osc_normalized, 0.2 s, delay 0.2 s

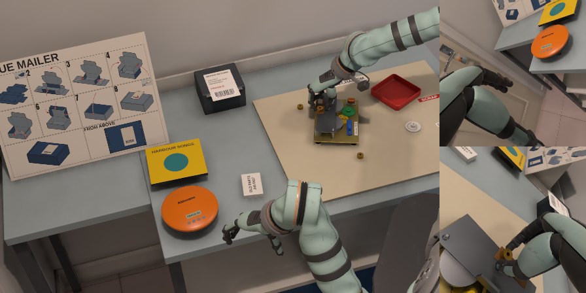R 424 -440 67, -1 0 -100, 94 33 -1, 9, tips 13 25 104, 12 54 106, 5 38 53. L 391 103 194, 0 0 -100, -100 0 0, 81, tips 13 10 103, 18 -89 104, 3 -89 105. Base. Camera 84 775 1222, 33 -62 -71, -92 -39 -8

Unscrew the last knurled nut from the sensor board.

[0.006, -0.004, 0.005, -0.011, -0.008, -0.559, 0.74, 0.000, 0.000, 0.000, 0.003, 0.006, -0.001, 0.000, -0.003, 0.018, 0.000, 0.000, 0.000, 0.000, 0.000, 0.000, -1.00, 0.000, 0.000, 0.000, 0.000, 0.000, 0.000, 0.000, 0.000, 0.000, 0.000, 0.000, 0.000]
